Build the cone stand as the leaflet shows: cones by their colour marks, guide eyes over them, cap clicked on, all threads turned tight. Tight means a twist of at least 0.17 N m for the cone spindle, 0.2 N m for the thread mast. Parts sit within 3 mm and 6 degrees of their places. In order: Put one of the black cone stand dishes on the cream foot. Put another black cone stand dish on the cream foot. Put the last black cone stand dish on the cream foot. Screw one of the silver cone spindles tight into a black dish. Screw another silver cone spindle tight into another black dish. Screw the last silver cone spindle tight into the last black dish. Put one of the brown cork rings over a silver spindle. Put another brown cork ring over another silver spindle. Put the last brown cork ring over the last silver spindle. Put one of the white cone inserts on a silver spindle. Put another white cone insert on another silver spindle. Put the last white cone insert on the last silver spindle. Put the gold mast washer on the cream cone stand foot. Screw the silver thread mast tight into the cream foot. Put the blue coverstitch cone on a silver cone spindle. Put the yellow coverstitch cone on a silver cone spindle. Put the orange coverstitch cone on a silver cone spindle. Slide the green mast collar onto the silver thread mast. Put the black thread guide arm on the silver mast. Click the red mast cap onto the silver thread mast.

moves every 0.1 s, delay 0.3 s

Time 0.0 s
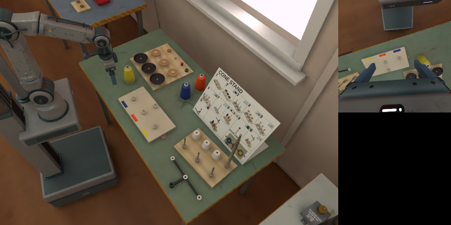C555 R429739470500600499461501592110e346654455

hold
R503502503500501500500
R507506507500502500500
R514513514500503500500
R521520521500504500500
R526526528500506500500
R530529531500507500500
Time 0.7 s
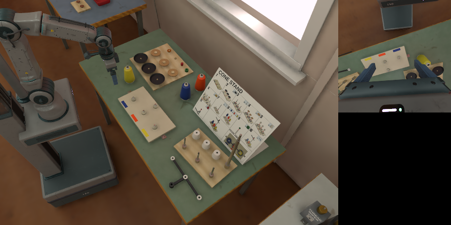C555 R432742473500600499464501593110e350654456

R532530533501507500500
R532530533501507500500
R532531533501508499500
R532531533500508499500
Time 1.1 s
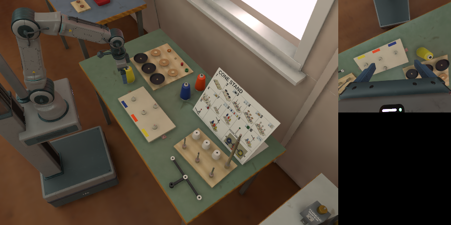C555 R442752484499600499471501596110e363656460

R532530533500508500500
R533530533501507500500
R533531533501507499500
R532531532501508499500
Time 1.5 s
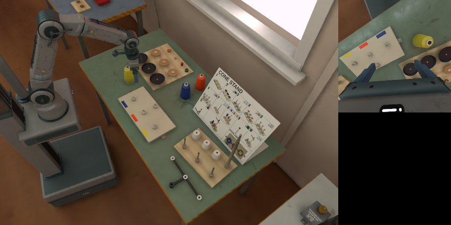C555 R456765498499600499482501598110e381663469

R531532532500508500500
R531532531500507500500
R528531528500506499500
R523529522501506499500
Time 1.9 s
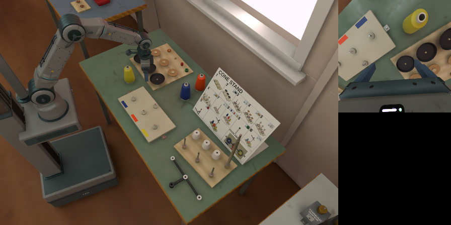C555 R469778511499600500493500600110e397675479

R515523515501505499500
R509518508
R504510504500502499500
hold
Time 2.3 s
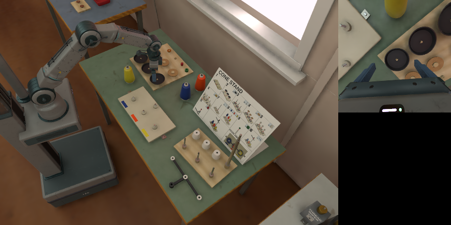C555 R480791522499600500503500600110e409690488

hold
R500500500
hold
R500501500
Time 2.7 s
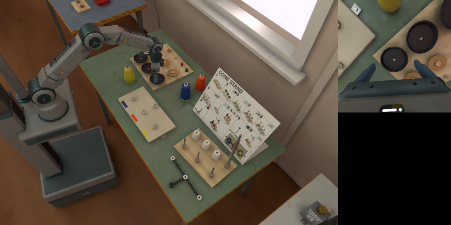C555 R481795524500600500505500600110e411694490

R501505499
R502512499
R502519499
R501521499
R500518500
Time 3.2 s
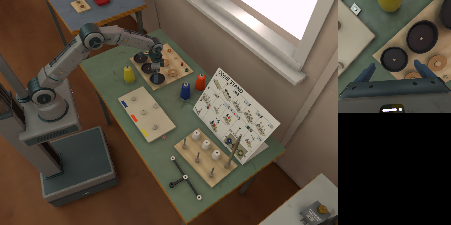C555 R481796524500600500505500600110e412695490

R500513500
R500506500
hold
R500500500
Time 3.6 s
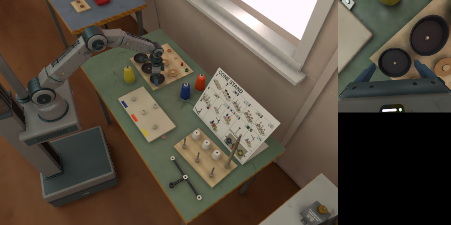C555 R482804524500600500505500600110e414699491

R500500500500500500460
R500500500500500500460
R500500500500500500460
R500500500500500500490
R500500500500500500490
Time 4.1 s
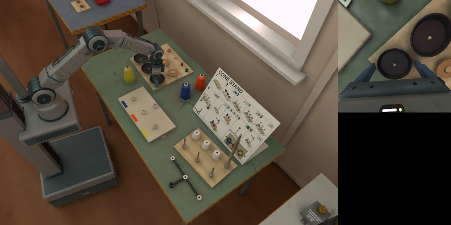C555 R482806524500600500505500600110e415700492

R500500500500500500490
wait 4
R500492500
R500485497
R500480485
R500481470
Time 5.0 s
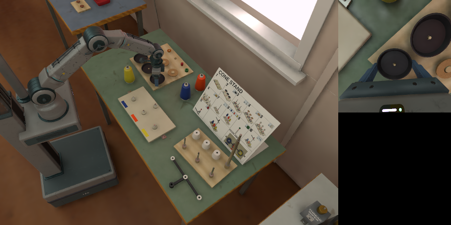C555 R482806524500600500505500600093e415700492

R500485456
R499489449
R499493445
R500495445
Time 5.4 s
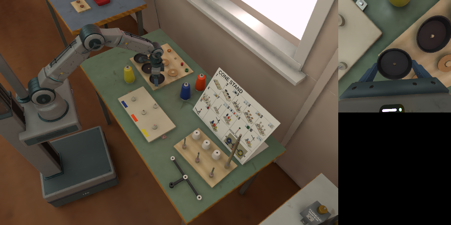C555 R482798515500600500505500600093e413694488

R500496445
R500496445
R500496444
R499497444
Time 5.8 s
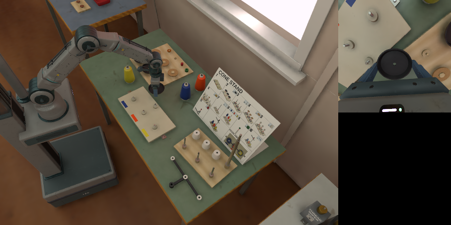C555 R482795492500600500505500600093e411687476

R500497445
R500498445
R500499445
R499501446
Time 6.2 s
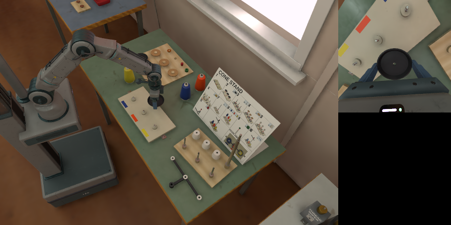C555 R481793466500600500505500600093e410683461

R499503452
R500506461
R500509474
R500510485
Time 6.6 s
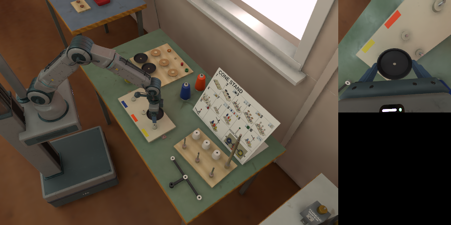C555 R481794446500600500505500600093e410683453

hold
R500502498
R500500500
hold
